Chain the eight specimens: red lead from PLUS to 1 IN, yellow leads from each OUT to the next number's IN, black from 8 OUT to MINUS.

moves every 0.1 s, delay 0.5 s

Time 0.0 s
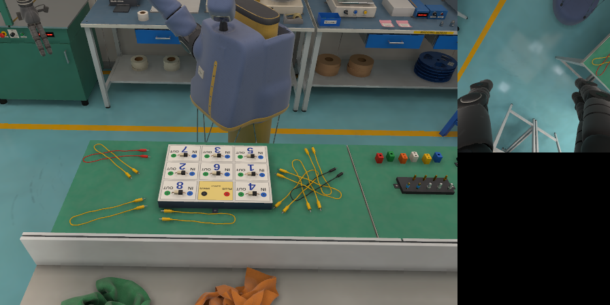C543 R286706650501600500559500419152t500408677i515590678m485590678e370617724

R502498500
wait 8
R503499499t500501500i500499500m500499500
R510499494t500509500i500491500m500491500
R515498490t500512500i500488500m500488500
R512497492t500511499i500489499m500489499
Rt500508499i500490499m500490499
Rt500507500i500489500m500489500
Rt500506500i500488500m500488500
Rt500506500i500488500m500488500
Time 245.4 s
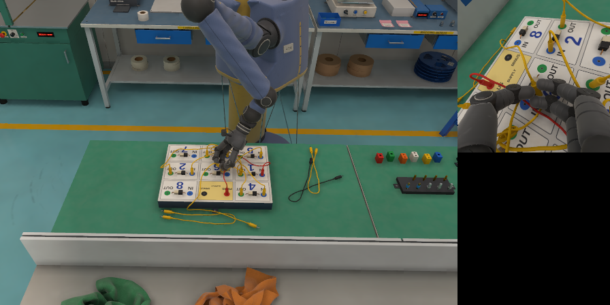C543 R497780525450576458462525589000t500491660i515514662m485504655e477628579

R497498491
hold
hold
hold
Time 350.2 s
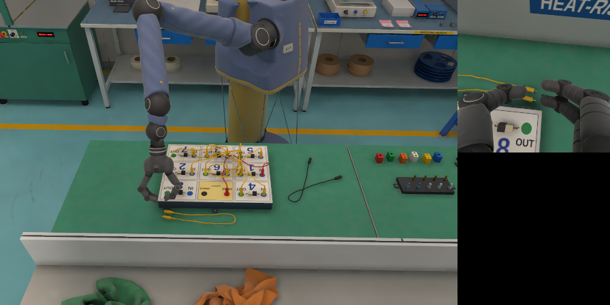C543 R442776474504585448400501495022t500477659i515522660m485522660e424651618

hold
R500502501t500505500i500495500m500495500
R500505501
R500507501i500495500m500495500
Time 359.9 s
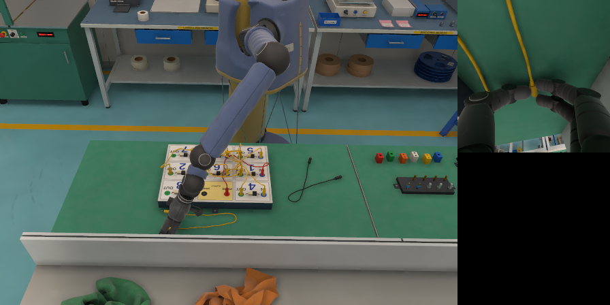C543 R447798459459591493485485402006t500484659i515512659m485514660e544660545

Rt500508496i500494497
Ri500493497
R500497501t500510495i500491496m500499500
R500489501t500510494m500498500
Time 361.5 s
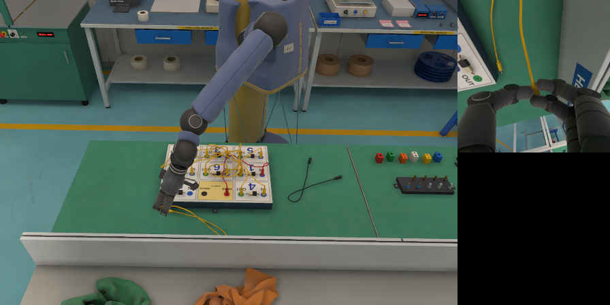C543 R447758456467594489478481404000t500488659i515513661m485504658e539637556

R493436501500508493500e433504514
R479444512500509495500e437506515
R460455526500510497500e443503518
R447473536499511498500i500481488m500501502e453500519
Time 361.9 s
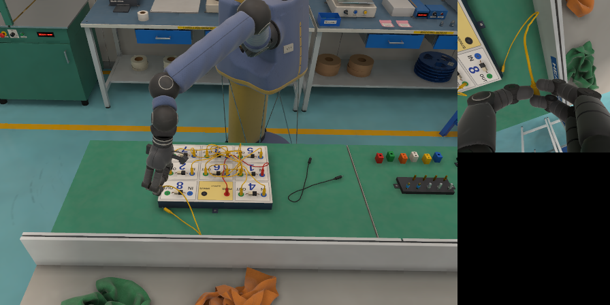C543 R447727452486598486466482408000t500488659i515513661m485504658e523629562

R443488541499511498500e462500518
R441497543500511498500e465502517
R440500543500511499500
R440502543500512499500
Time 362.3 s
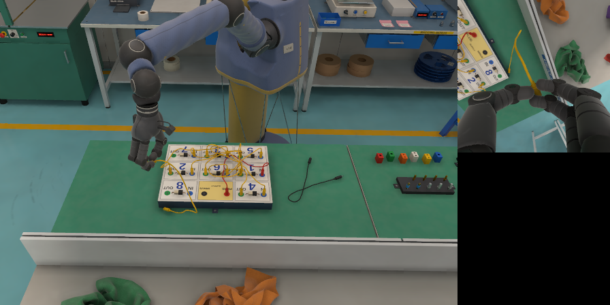C543 R442700453494599487453486413000t500489659i515513661m485503657e501626569

R440503543500512499500m500503503
R440502544500512499500
R442502545500512500500
R463512547500511500500
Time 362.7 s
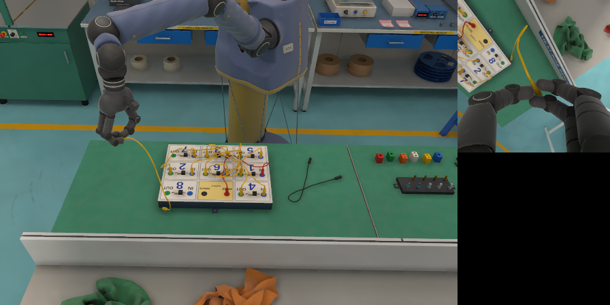C543 R417692470495599487438487423000t500490659i515513660m485502657e486622579

R492523548500510500500
R518526543500510500500
R536526532500509499500
R543527525499509499500
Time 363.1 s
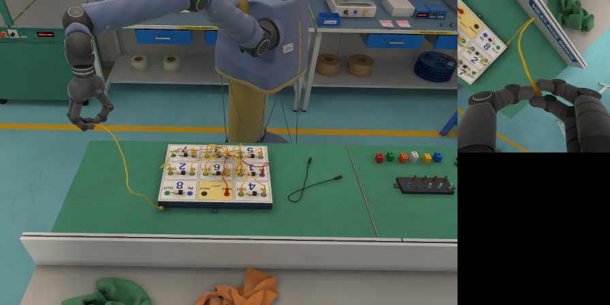C543 R390693488496599487425488435000t500490659i515513661m485502657e472621589

R549530524498509497500m500504504e551491487
R554532526497509496500
R547526523497508495500
R538520518497506495500e526507486
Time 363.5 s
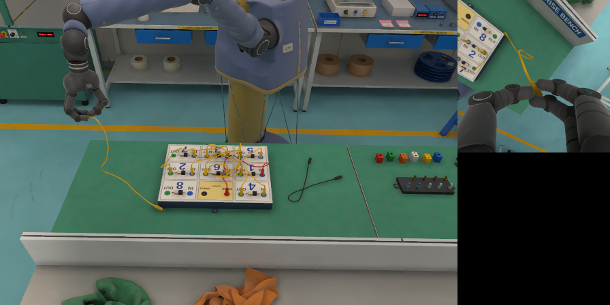C543 R384702508495599486415489448000t500490659i515513661m485502657e483615588

R530517516497504496500e526523471
R531520515496504495500e527533463
R537522517495505493500i500481487m500505504e525537463
R541524521494505492500e523539466
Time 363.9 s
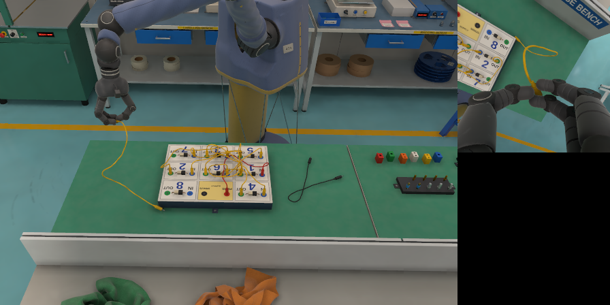C543 R405716519496598483409490461000t500490659i515513661m485502658e509608583

R543529522493505490500e514532475
R543534523491505488500e500516488
R539541522489504486500e481505497
R532546519487503485500e461503500
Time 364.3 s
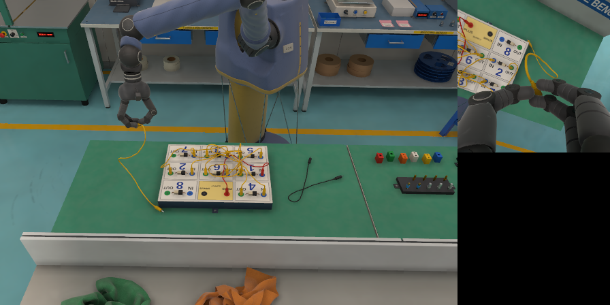C543 R423726526501597476405494470000t500490659i515513661m485502658e529619569

R522550513488502485500i500480486m500506505e443508500
R512553507488502486500
R505550504491501489500e426511509
R501542503494500493500e433503518
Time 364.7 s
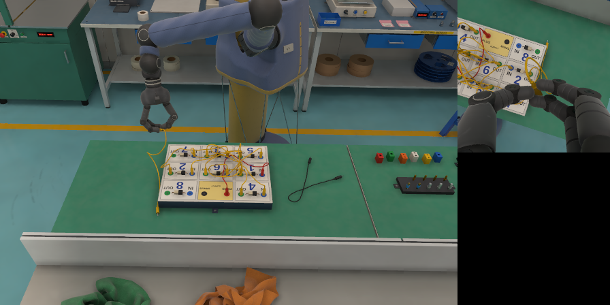C543 R440739534510593465403502478000t500490659i515513661m485502658e535626563

R500529502496500496500e449500518
R501518502e469501511
R501509502e485502505
Rt500512491i500481486m500508506
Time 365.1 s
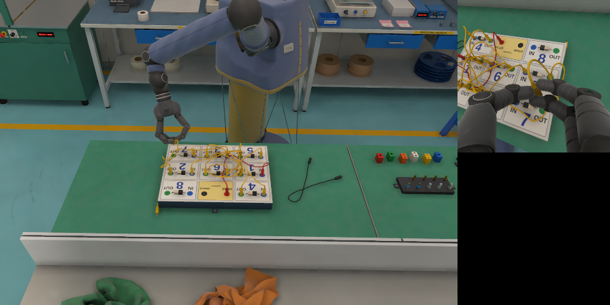C543 R451761539526581448404519480000t500490659i515513660m485503658e514629564

Rt500509493i500484489
R499498501
Ri500484488m500508505
hold
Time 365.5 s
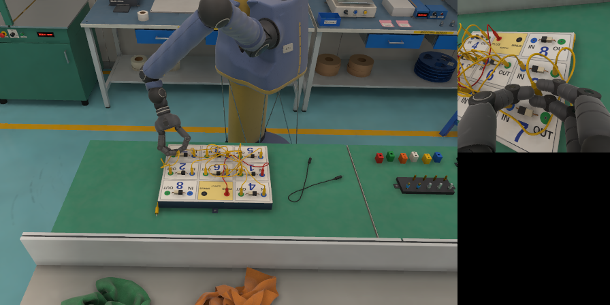C543 R452775539533575443405525479000t500490659i515513660m485503658e493628571

R500498503t500508493i500485489
R498499507t500507494i500486491e486497508
R495500513t500506495i500487492e476491518
R492500519t500505496i500488493m500508505e473491521
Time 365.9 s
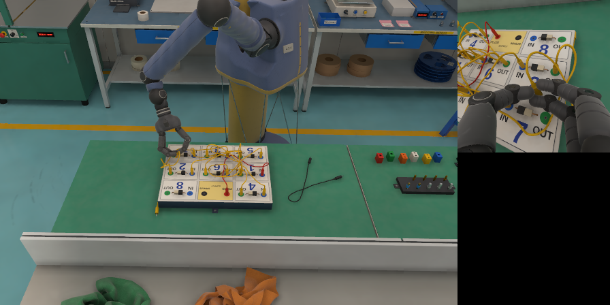C543 R451776539532576443405524479000t500489659i515513660m485503658e492628572

R492501520e475494519
R495505515t500505496i500489494m500508504e480501510
R498507508
R500505503t500504497
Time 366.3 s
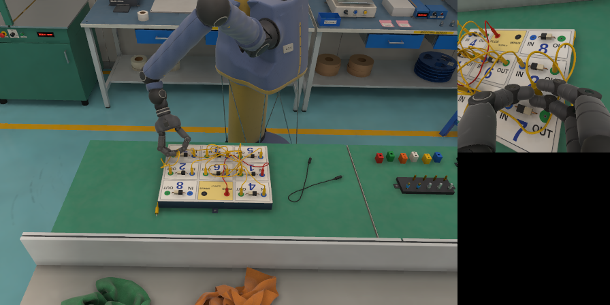C543 R451776540532576443405524479000t500489658i515513660m485503658e490627573

Ri500490494m500505503
R500498502
hold
hold
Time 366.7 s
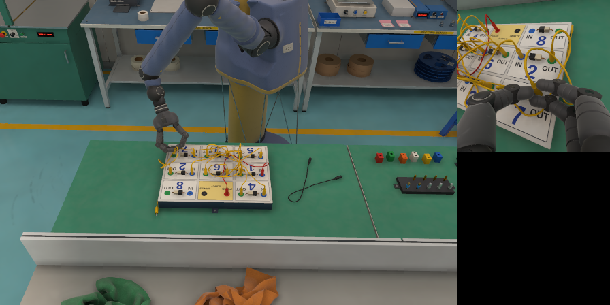C543 R448778548532575443405524479000t500489658i515513660m485504658e481623581

hold
R500499500
R500500500
hold
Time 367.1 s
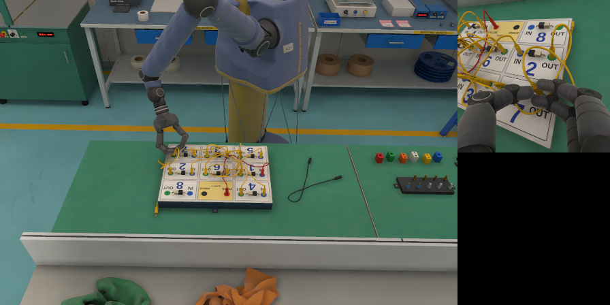C543 R448779548532576443405524479000t500489658i515514661m485506659e480624581

hold
R500498502
R502500504
R503502506
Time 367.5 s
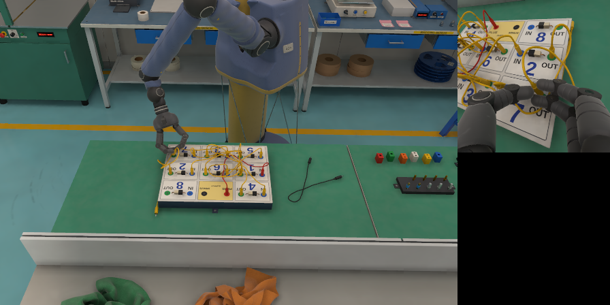C543 R448779548532576443405524479000t500489658i515514661m485506659e480624581

R501503505
R499502503
R499501502
R499500503
R497499504i500489493
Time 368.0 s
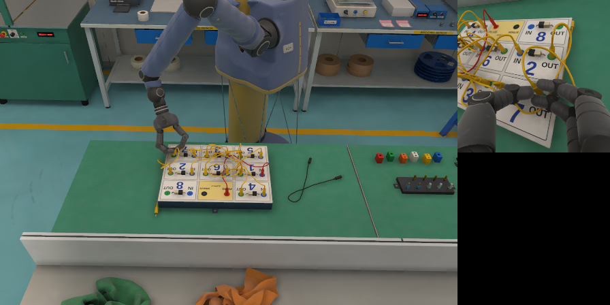C543 R448780548532576443405524479000t500489658i515514661m485506659e479624581

R496498504t500505497i500488493m500503502
R495498504t500506497m500501501e492503503
R495499505e489500508
R495499506t500505497m500495496e487498511
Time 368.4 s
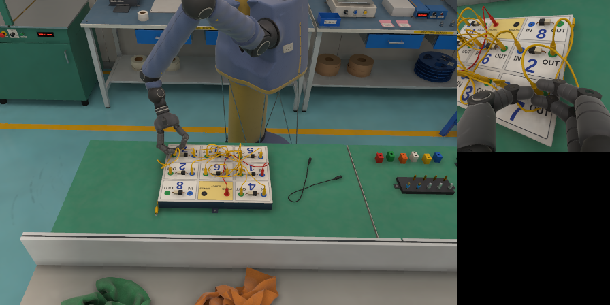C543 R448781549532576443405524479000t500489658i515514661m485506659e478625581

R495499505e488498510
R497499504e492501505
hold
hold
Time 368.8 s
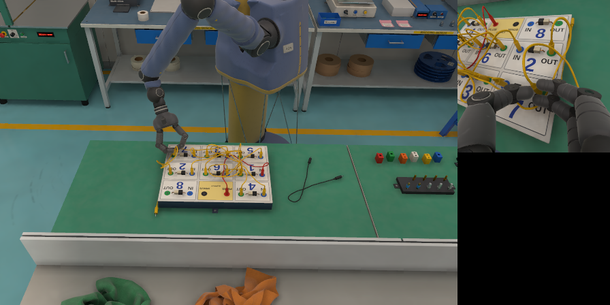C543 R447781550532576443405524479000t500488658i515513661m485509661e477625582

R499500502502500501500t500508495i500486491
R499500502503500502500t500514492i500481488m500494497
R500501502504500503500t500519488i500478485m500491495
R500503502505500503500m500492495
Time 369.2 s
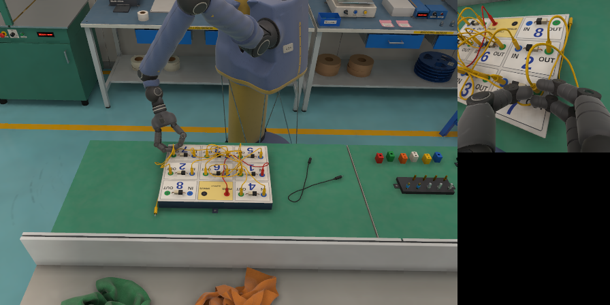C543 R445781552532575443405524479000t500487659i515513661m485504657e473623586

R500505501505500502500i500477485m500493496
R500507501505500502500i500477484
R500507501
R500508502
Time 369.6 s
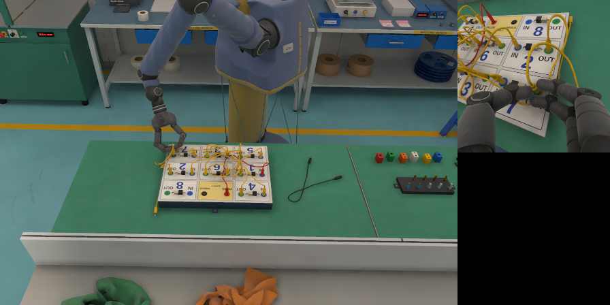C543 R445781552531577444405524479000t500487659i515513661m485503656e475623585

R500510502t500520487i500480490
R500511502
hold
hold
